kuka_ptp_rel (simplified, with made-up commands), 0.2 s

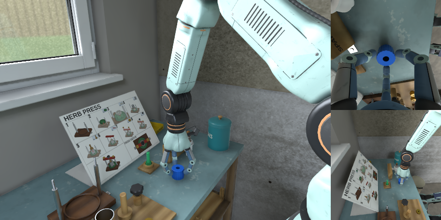R joints 7 34 116 4 20 -155, 400 -53 34, -1 0 -100, -81 58 1, 47, tips 0 -33 147, 28 17 147, -23 16 146. Torso joints 200. Base. Camera -55 407 495, 69 -63 -35, -68 -74 -2

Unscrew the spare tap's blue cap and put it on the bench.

GRIP(56.0)
SET_thumb({thumb_x 0.0, thumb_y 0.2, thumb_z 0.0})
SET_index({index_x -1.6, index_y -0.1, index_z 0.0})
SET_middle({middle_x -1.0, middle_y -0.8, middle_z 0.1})
